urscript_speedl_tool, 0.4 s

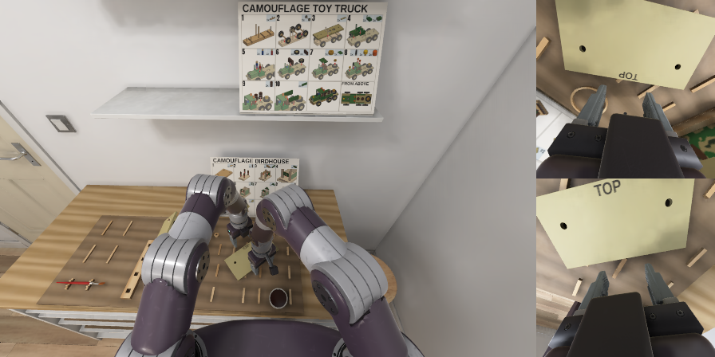R -21 817 363, 0 100 0, 78 0 62, 64. L -114 817 479, -1 100 0, -78 -1 -62, 64. Base. Camera 868, 0 69 73, 100 0 0

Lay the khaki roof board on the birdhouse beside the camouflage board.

speedl(in_tool([0.009, 0.001, 0.050, 0.01, -0.01, 0.00]), a=5) # right
rq_move(82) # right
speedl(in_tool([0.012, -0.001, 0.050, 0.00, 0.00, 0.00]), a=5) # left
rq_move(80) # left
set_base([0.000, 0.000, 0.000])
